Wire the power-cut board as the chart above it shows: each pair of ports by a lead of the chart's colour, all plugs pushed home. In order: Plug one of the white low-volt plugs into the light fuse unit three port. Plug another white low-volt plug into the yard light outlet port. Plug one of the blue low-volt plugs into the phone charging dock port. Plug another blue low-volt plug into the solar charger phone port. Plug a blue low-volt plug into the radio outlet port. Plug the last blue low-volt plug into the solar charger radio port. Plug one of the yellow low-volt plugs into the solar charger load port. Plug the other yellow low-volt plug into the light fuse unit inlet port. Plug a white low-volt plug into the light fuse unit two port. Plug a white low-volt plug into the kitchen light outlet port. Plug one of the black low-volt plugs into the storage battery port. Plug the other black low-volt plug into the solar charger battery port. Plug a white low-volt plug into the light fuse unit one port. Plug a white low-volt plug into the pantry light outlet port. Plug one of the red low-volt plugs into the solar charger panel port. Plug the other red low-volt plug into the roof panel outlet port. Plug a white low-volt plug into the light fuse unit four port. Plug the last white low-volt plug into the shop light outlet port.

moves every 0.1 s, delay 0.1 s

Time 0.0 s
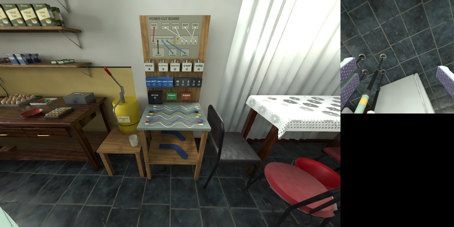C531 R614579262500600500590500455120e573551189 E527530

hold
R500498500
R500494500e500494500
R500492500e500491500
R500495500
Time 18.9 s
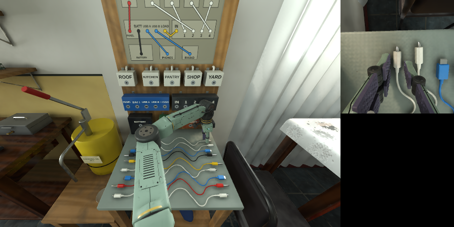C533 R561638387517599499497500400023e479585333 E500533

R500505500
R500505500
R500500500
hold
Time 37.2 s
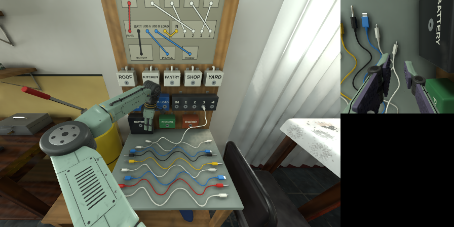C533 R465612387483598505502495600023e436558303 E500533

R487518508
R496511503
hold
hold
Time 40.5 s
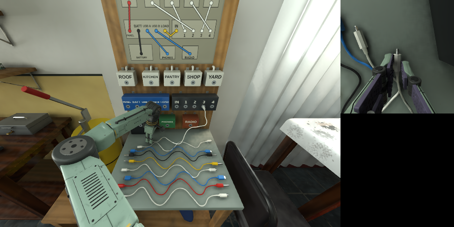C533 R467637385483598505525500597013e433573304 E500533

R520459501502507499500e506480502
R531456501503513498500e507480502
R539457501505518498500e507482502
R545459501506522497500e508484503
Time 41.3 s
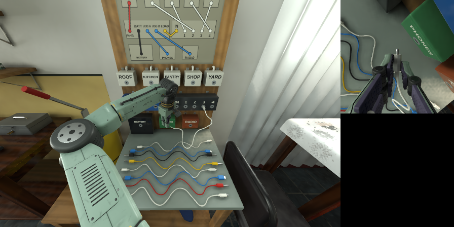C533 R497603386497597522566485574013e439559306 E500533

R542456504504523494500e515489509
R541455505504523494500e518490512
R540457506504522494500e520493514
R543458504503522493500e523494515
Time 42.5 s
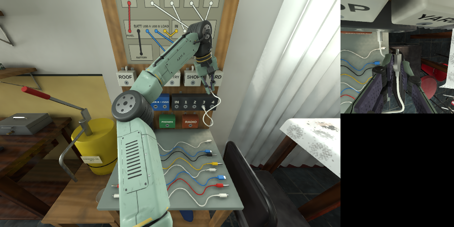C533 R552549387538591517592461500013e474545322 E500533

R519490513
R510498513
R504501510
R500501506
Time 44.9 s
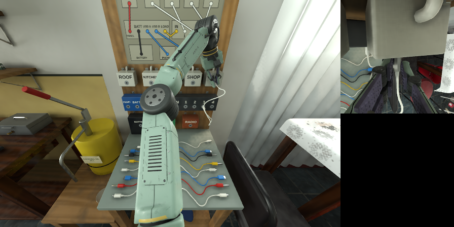C533 R559546398539591517592461501013e493541325 E500533

R500503509502499500500
R500503511
R500503510502499500500
hold
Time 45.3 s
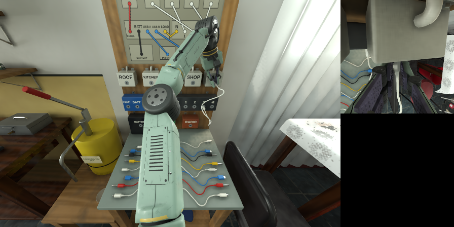C533 R559546399538591518592461501013e495541325 E500533

hold
hold
hold
hold
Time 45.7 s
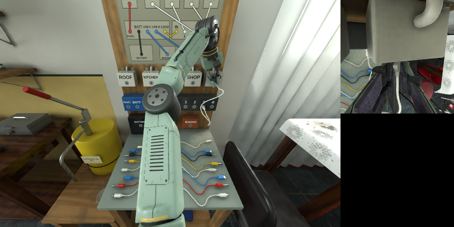C533 R559546399538591518592461501013e495541325 E500533

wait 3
R500503505
R500503501502500500510
R500503500502500500500
hold
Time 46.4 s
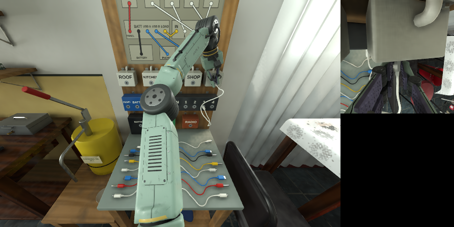C533 R559546398538591519592461501014e493541325 E500533

hold
R499500500
R499500498
R500500495e494498498
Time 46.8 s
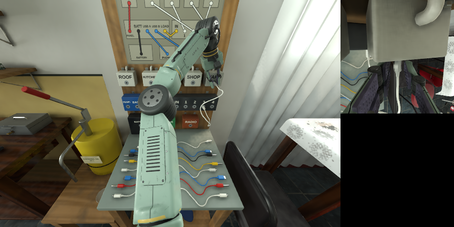C533 R559547398538590520592461500023e492541325 E500533

Re495497498
hold
R500500500
hold
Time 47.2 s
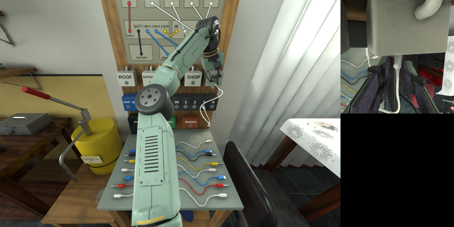C533 R559547397538590520592461500023e490541324 E500533

hold
R500499500498501500500
R501499500497501500477
hold
hold
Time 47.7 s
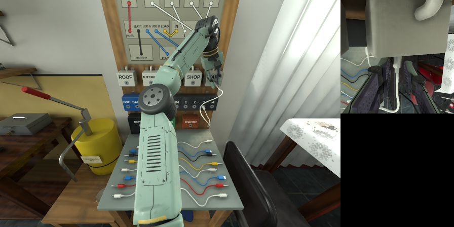C533 R559547397538591518592461501020e492540324 E500533

hold
hold
hold
hold
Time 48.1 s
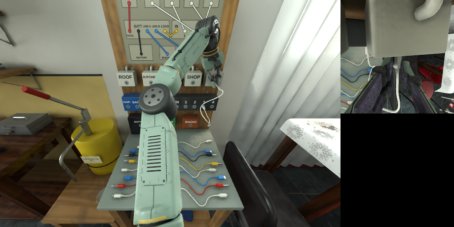C533 R559547397538591518592461501013e492540324 E500533

hold
hold
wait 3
R500500501
R500501503501500500500
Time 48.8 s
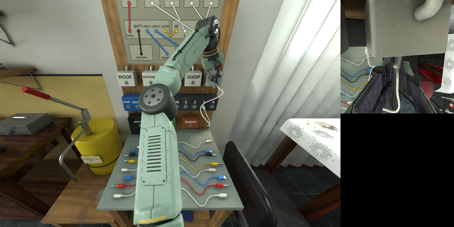C533 R559547397538591518592461501013e492540324 E500533

R500501504502499500500
R500502506
R500502507502499499500
R500502508
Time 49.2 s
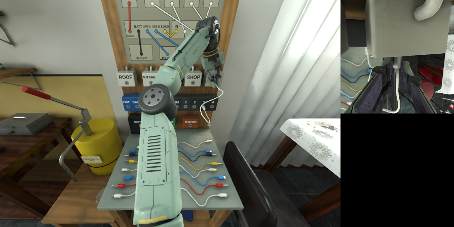C533 R559547398538591518592461501013e492541325 E500533

R500502509
R500502509502499500500
hold
hold
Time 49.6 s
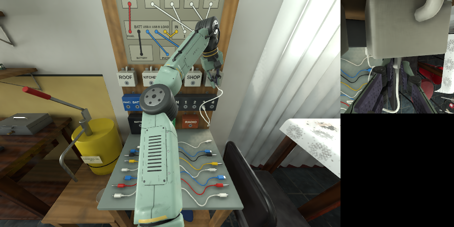C533 R559547398538591518592461501013e493541325 E500533

R500502504
R500502500503499500514
hold
R500501500
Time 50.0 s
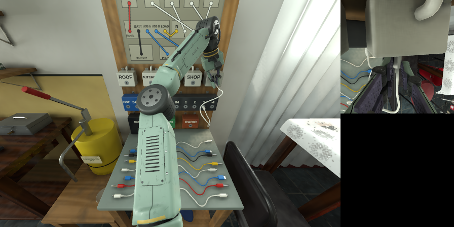C533 R559547397538590520592461500015e491541324 E500533

hold
hold
hold
R500499499
R499493496
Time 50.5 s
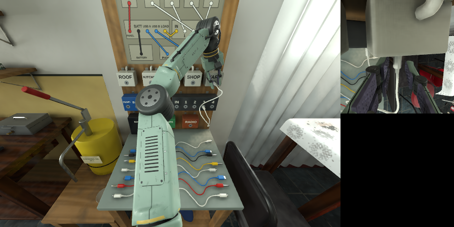C533 R559547397538590520592461500027e490541324 E500533

R497486492
R490480486500501500500
R481481482500504501500
R469491481500510502500e473496492
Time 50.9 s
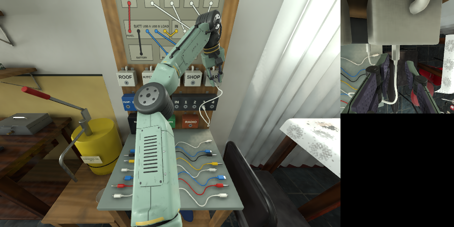C533 R558542394538590520592461500027e489539323 E500533

R462506482500516503500
R460523483501520505500
R464538484501524506500
R474548486502526506500e466530502
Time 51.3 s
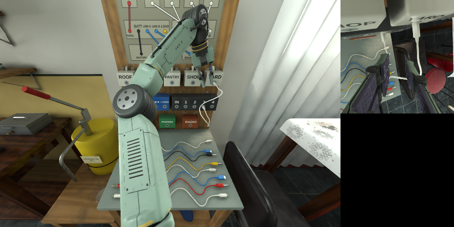C533 R543543386537592514592466480027e474541321 E500533

R482554487502527506500e471532502
R487557487503527506500e475534502
R489558487504527506500e476529498
R491558487504527505500e476524494
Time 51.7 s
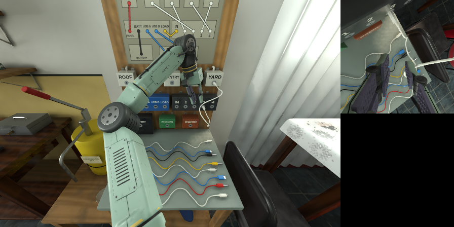C533 R534566380532595505579476444027e460555321 E500533

R492559486504527504500e478528495
R495557487505527503500e482533497
R499558487506527503500e486534498
R506555487506526503500e493531500
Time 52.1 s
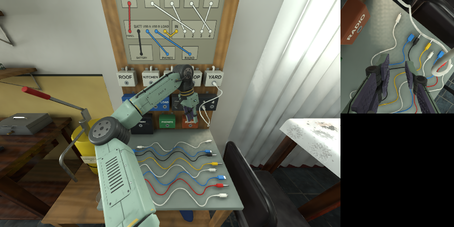C533 R530591374527596500552485416027e451568319 E500533

R514552486506525502500e498530502
R527543488506524501500e509524508
R538534490505523500500
R542525493504518500500
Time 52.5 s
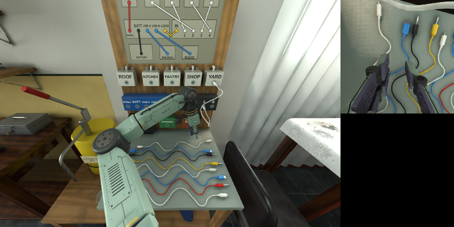C533 R537613368524597499516495401027e451580320 E500533

R541518496503512500500
R528515498502506500500e519503510
R516513499
R505507500
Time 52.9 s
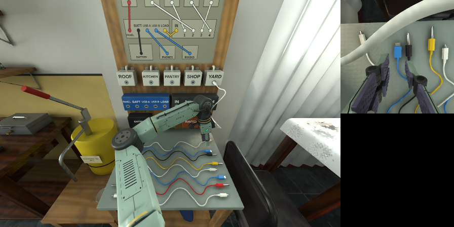C533 R553622366524597499496500400027e461584327 E500533

hold
R500500500
hold
R499501500
R500507501
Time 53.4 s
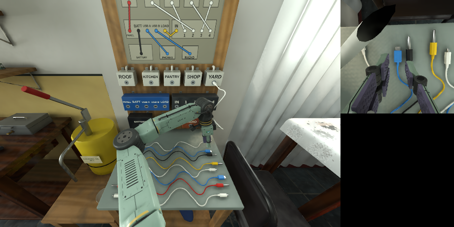C533 R555624366524597499496500400027e461585327 E500533

R501514501
R501521501
R500525500500501500500
R500523500
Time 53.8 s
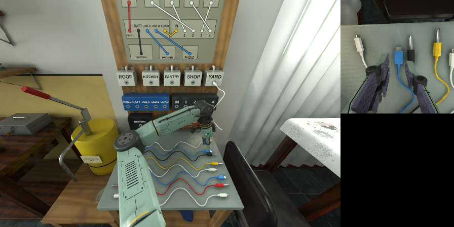C533 R555630366524597499496500400027e461588327 E500533

R500518500e498508498
R500513500e499504499
R500509500e498501499
Re498501499
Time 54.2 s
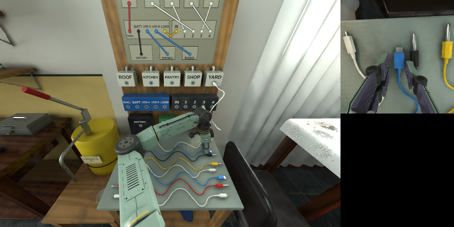C533 R555639367524597499495500400027e461593326 E500533

R499501500500500500473
hold
hold
hold
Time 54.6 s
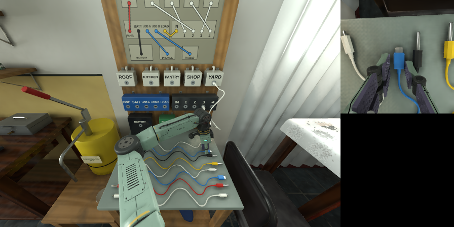C533 R555640367524597499495500400021e460593326 E500533

hold
hold
hold
hold
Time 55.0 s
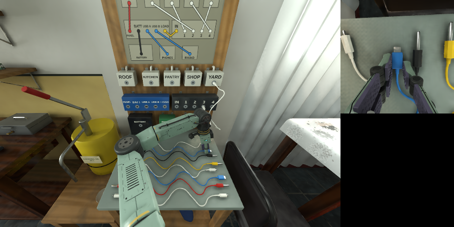C533 R555640367524597499495500400017e460593326 E500533

R500499500
R500492500
R498482500500499500500
R491471498500494500500
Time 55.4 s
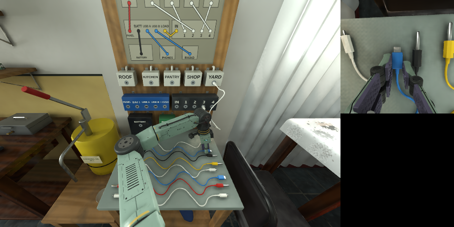C533 R555638366524597499495500400017e460592326 E500533

R483466496500489500500
R472469494500481500500e475482487
R464478494499474500500
R459489497499471500500
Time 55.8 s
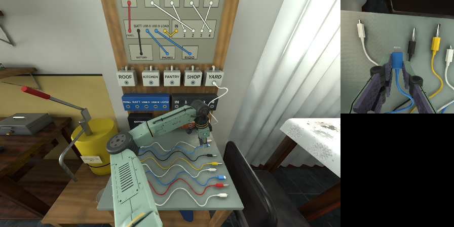C533 R547625365524597504513501401017e454585323 E500533

R457497502499470500500
R459502511500470500500
R463501521500470500500e483495486
R468495527499470500500e491489492
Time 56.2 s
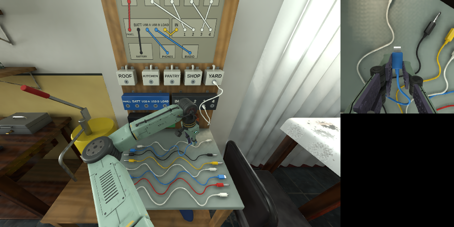C533 R530622366521597513554500416017e441584314 E500533

R471488530500470501500e498487498
R472484530500470501500e501484500
R471482529500470500500
R468484522501471500500
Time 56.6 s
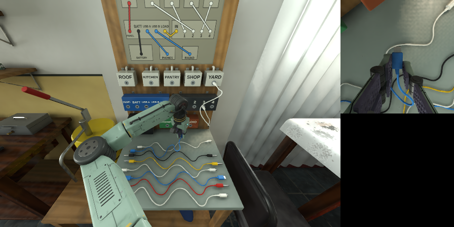C533 R516619378513597520585499448017e439579312 E500533

R464490516501471501500
R464500513500474501500
R470509512500480500500e494498494
R479513514500487500500
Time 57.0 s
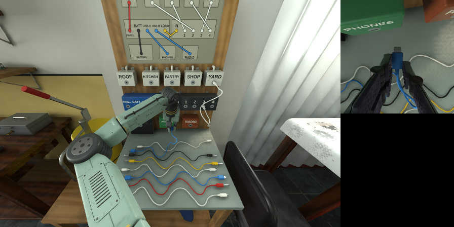C533 R502614386503597524599499488017e438576310 E500533

R488512515501493501500
R496510513
R498506509
R500502504
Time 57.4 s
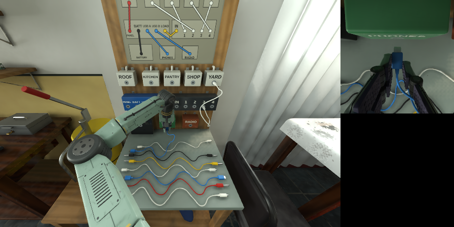C533 R495620392500597524600500501017e438577310 E500533

hold
hold
hold
R500500501
R500500503499500499500
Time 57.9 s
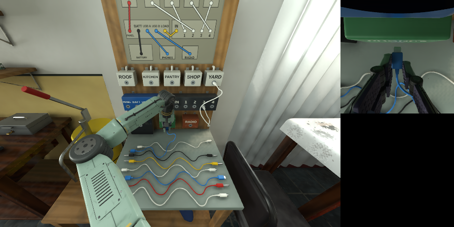C533 R495620393499597525600500501017e438577310 E500533

R501500504
R501500505
R500500506
R499500506
